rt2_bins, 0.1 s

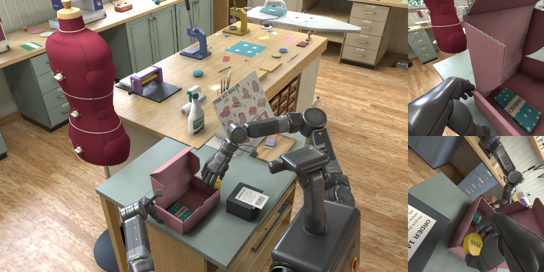R 514 -129 947, 18 -1 -98, 6 100 0, 43, tips 15 18 124, 21 76 125, 4 76 125, -12 70 122, -27 72 109. L 636 99 887, -20 -46 -86, -92 40 0, 74, tips 15 -2 124, 21 -91 125, 4 -91 125, -13 -91 122, -28 -93 108. Base. Camera -92 731 1920, 50 -65 -58, -80 -60 -2

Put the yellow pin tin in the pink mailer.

0 139 144 126 128 128 130 179 128 128 128 128 128 128 128 128 128 128 128 128 128 128 128 128 128 128 128 128 128 61 128 128 128 128 128 128 128 128 128 128 128 128 128 128 128 128 128 128
